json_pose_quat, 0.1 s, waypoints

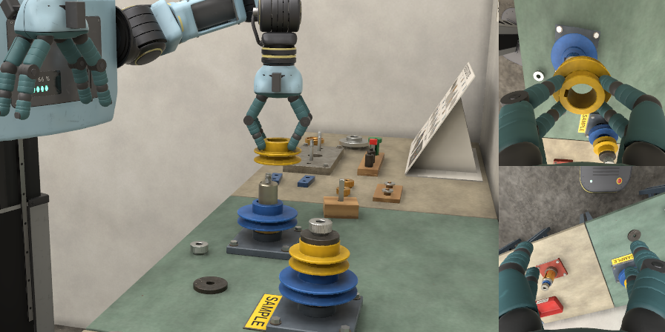R 355 -206 1172, 0 0 -100, 0 100 0, 112, tips 19 -66 131, 19 66 131, -19 66 131, -19 -66 131. L 408 232 1059, 1 0 -100, 88 47 1, 38, tips 19 27 130, 19 -27 130, -19 -26 131, -19 26 131. Base. Camera 1060 -793 1302, -55 80 -23, 82 57 1
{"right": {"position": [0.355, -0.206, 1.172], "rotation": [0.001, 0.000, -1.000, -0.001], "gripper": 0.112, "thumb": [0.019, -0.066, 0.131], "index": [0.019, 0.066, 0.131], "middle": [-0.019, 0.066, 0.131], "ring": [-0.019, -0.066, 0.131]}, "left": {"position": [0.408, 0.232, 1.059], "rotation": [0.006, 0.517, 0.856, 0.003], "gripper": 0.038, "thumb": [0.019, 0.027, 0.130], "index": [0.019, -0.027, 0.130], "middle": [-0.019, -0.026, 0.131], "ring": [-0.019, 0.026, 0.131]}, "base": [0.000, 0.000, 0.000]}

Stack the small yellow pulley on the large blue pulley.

{"right": {"position": [0.355, -0.206, 1.173], "rotation": [0.000, 0.000, -1.000, -0.001]}, "left": {"position": [0.387, 0.239, 1.045], "rotation": [-0.001, 0.453, 0.891, 0.001], "gripper": 0.024, "thumb": [0.019, 0.004, 0.122], "index": [0.019, 0.008, 0.115], "middle": [-0.019, 0.009, 0.114], "ring": [-0.019, -0.009, 0.114]}, "base": [0.001, 0.000, -0.001]}
